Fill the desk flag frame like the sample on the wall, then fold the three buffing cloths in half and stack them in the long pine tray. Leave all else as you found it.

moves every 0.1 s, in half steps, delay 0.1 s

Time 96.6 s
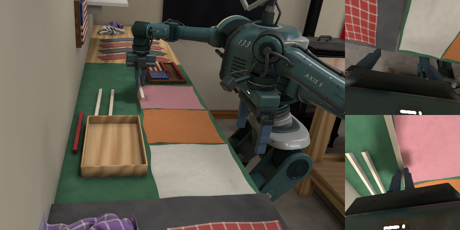C526 R479620565499600499598501517011e506577634 L554593422500600500484500599110e619572405

R524500568
R522498567
R522498567
R522500567
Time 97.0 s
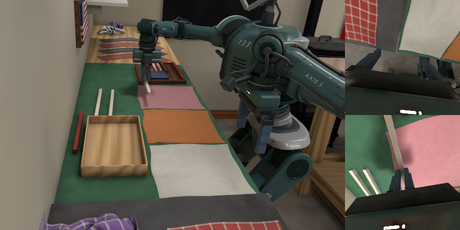C526 R484620580500600499598500517011e517576646 L554593422500600500484500599110e619572405

R522500567
R522498567500498500500
R522498567
R522500567
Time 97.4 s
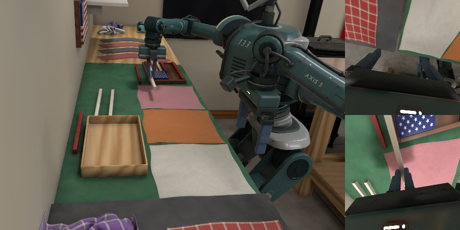C526 R488619594500600499598501518011e530574656 L554593422500600500484500599110e619572405

R522500567
R524498568
R522498567501500498500
R522500567
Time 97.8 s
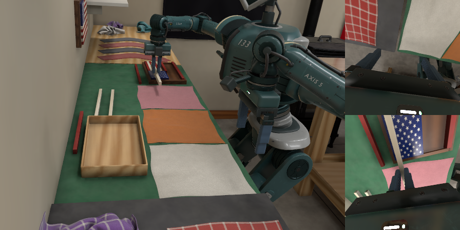C526 R493619608499600499598501518011e545571663 L554593422500600500484500599110e619572405

R522500567
R524498568
R522498567e564488508
R523500566e561494506
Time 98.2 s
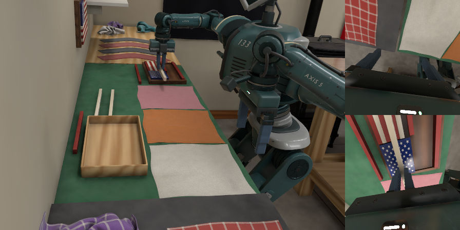C526 R498619623500600500598500518011e559567666 L554593422500600500484500599110e619572405

R523498566e556492502
R522498567
R524500568
R521500565500498500500
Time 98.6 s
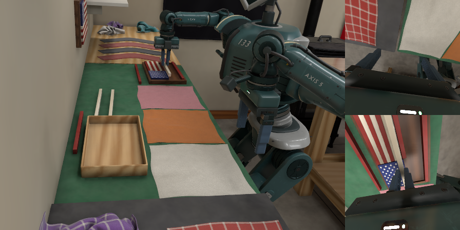C526 R502619637500600500598500518011e571565667 L554593422500600500484500599110e619572405

R517508551
R511518534
R505522516
R502518505
